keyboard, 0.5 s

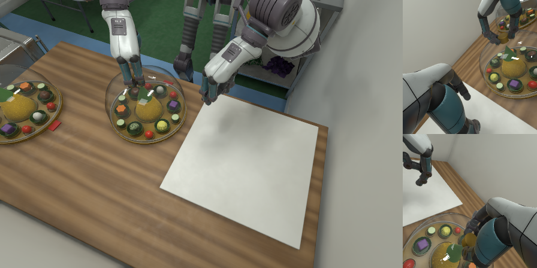R -175 447 452, 0 100 0, 8 0 -100, 20, tips 21 38 153, 34 80 154, 9 77 154. L 61 460 399, 0 100 0, 77 0 64, 30, tips 21 -23 153, 22 -93 155, 8 -54 92. Base. Camera 624, 2 87 50, 100 -3 0

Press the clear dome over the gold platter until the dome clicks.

R> f11 x15 L> x1
